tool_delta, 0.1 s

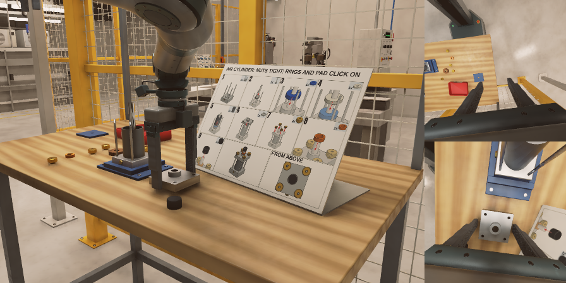R -89 281 789, 0 100 -1, 62 1 78, 100. L -639 -156 1346, 0 100 -1, -79 0 61, 70. Base. Camera 1140, 0 24 97, 100 1 0

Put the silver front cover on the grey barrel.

R500500503500500500500 L500500500 B500500500
